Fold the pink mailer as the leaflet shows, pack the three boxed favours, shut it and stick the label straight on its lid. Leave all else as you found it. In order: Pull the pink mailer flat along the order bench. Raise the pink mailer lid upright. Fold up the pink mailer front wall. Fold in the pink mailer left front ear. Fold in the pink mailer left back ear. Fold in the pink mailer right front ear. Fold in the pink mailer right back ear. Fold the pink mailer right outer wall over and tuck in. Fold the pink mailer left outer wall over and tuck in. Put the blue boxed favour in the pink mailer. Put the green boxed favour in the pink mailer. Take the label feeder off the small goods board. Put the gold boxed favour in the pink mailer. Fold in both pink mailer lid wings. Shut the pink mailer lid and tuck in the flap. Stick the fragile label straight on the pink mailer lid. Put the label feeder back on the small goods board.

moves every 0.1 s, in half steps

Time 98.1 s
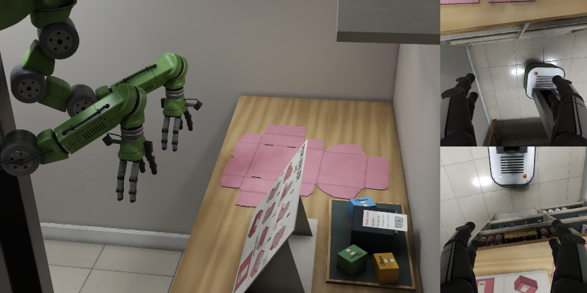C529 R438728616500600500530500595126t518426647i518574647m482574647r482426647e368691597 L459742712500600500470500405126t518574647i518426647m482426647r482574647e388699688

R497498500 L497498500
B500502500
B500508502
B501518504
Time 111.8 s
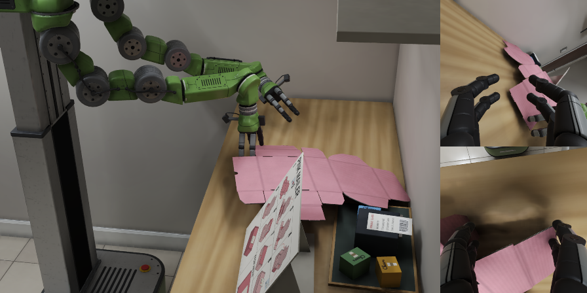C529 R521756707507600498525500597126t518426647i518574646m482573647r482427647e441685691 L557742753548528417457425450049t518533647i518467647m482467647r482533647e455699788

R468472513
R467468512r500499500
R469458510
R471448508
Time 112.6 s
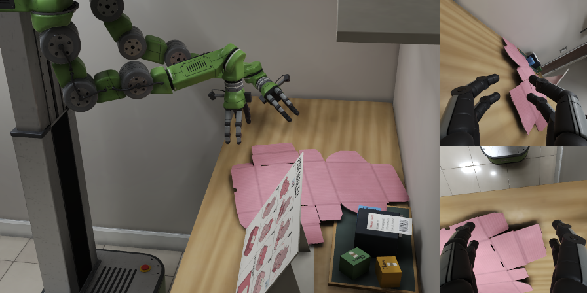C529 R510736711507600498525500597126t518426647i518574646m482574647r482426647e431681692 L557741753548528417457425450049t518533647i518467647m482467647r482533647e455698788

R489468500
hold
hold
hold
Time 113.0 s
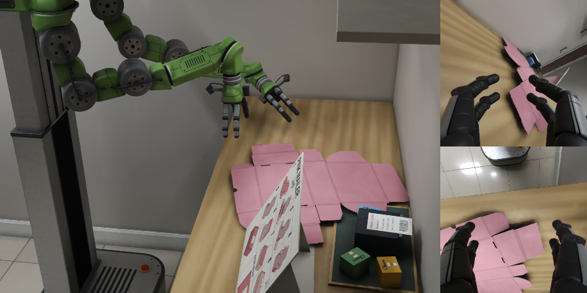C529 R509732712507600498525500597126t518426647i518574646m482574647r482426647e431679692 L557742753548528417457425450049t518533647i518467647m482467647r482533647e455698788

hold
hold
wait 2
R494498497
hold
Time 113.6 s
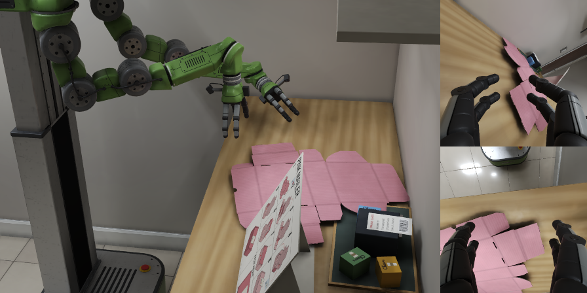C529 R509732711507600498525500597126t518426647i518574646m482574647r482426647e430679692 L557742753548528417457425450049t518533647i518467647m482467647r482533647e455698788

hold
hold
R508510465500494500500
R520520431500490500500
R528528413501488501500
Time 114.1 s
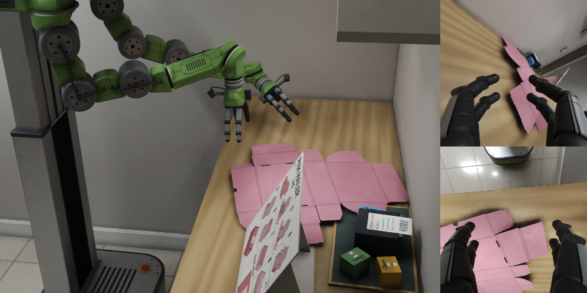C529 R511734705507600498522500598126t518426647i518574646m482574647r482426647e432681689 L557741753548528417457425450049t518533647i518467647m482467647r482533647e455698788

R528528413501486499500
R527528415501486499500
R525526416500486500500
R525526416500488500500
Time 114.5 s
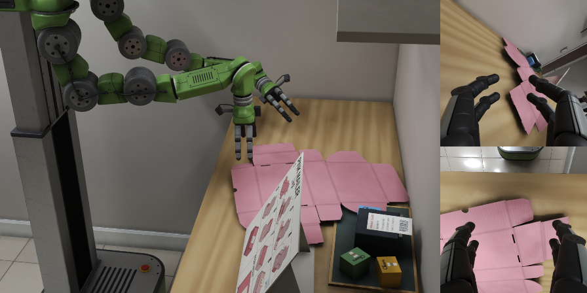C529 R517740687506600500512499599126t518426647i518574646m482574647r482426647e436683682 L557742753548528417457425450049t518533647i518467647m482467647r482533647e455698788

R525526416499488499500
R527526415499488499500
R527526415500486497500
R527528415501486499500
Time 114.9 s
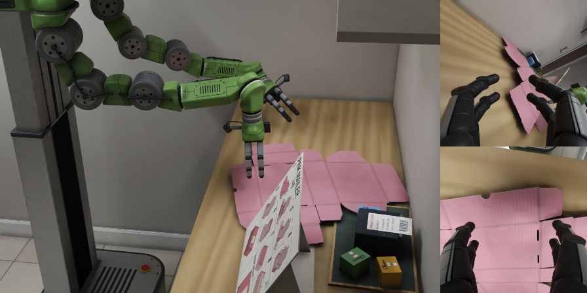C529 R523746670506600501503499600126t518426647i518574646m482574647r482426647e442684674 L557742753548528417457425450049t518533647i518467647m482467647r482533647e455698788

R525528419500488500500
R520530431499490499500
R514536448499492499500
R507544472
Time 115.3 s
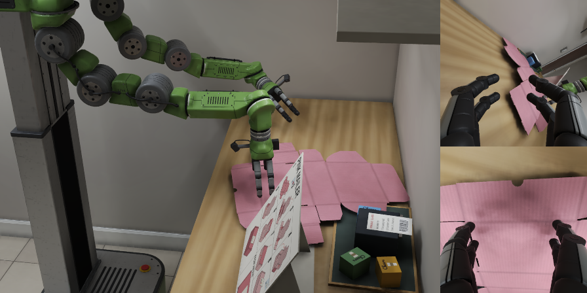C529 R528752656505600502495499600126t518426647i518574646m482574647r482426647e448682667 L557742753548528417457425450049t518533647i518467647m482467647r482533647e455698788

R500550492
R497548500500500497500
R497538500
R496528501
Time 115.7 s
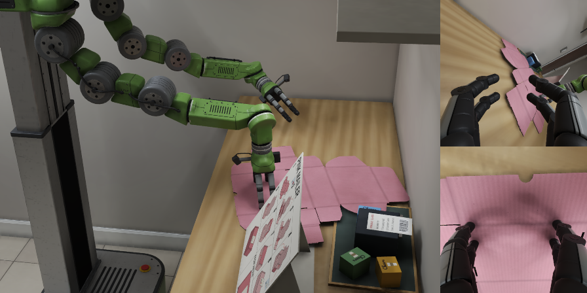C529 R529763654506600502494499600126t518426647i518574646m482574647r482426647e450684666 L557741753548528417457425450049t518533647i518467647m482467647r482533647e455698788

R496522504
R495520515
R493520531
R494520549501502501500t499503501
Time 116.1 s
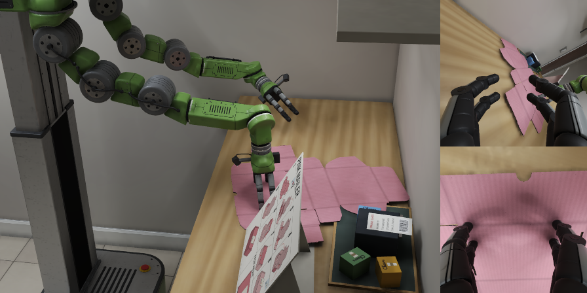C529 R529763656507600501494499600126t519423645i518574646m482574647r482424646e450684667 L556741753548528417456425450049t518533647i518467647m482467647r482533647e456698788

R492520562m500500499r500503501
R491520569t500505502
R488520572500504500500t500506502r500504501
R485520569t500507503r500504502
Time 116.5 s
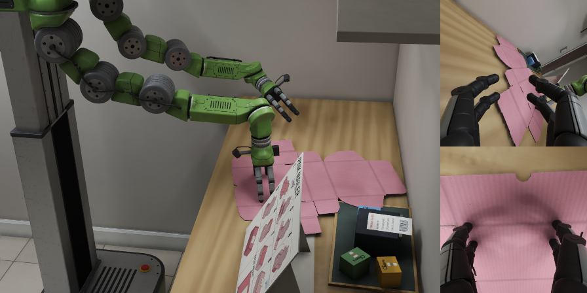C529 R529763666507600501495499600126t518423645i518574646m482574646r482424646e449685673 L557741753548528417457425450049t518533647i518467647m482467647r482533647e456698788

R480520566500506500500r500504502
R471520563501506501500t500508504r500504502
R463520560501508501500m500500501
R457520557501508501500t501509503r500504501
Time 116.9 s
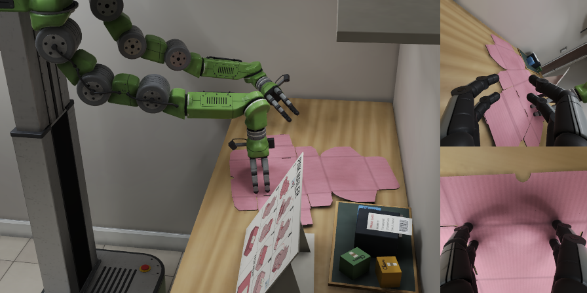C529 R526763680507600501500499600126t518423646i518574647m482574646r482426647e445688679 L557741753548528417457425450049t518533647i518467647m482467647r482533647e456698788

R454520557501510501500
R452520551501510501500t501510503
R446520545501508501500
R441520539501508501500t502510504i500499501r500501501e449534513
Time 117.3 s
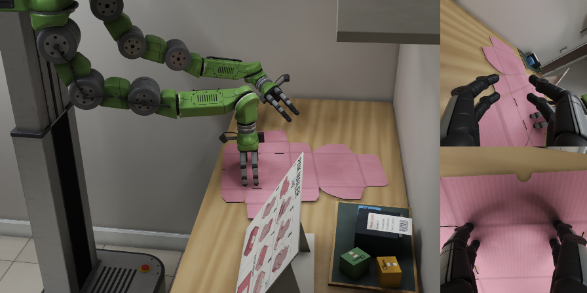C529 R518763690507600500505500600126t517424646i518575646m482574647r482428647e437692683 L557741753548528417457425450049t518533647i518467647m482467647r482533647e455698788

R437520535501510501500e446536510
R435520533503510503500t502510503i500498501r500499500 Le499504499
R434520532503508503500t502510503i500497501
R435520533504508502500
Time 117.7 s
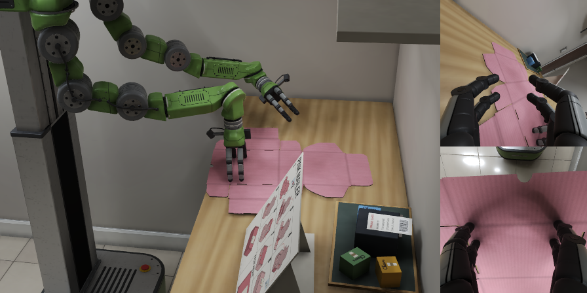C529 R508763696507600499511500599126t518425646i518576646m482575647r482428648e427697685 L557741753548528417457425450049t518533647i518467647m482467647r482533647e455699788

R437520532504508502500i500496502r500498499
R441520528504508502500i500496502m500499500
R450520523504508502500r500498499
R467520515t503511504i500495502
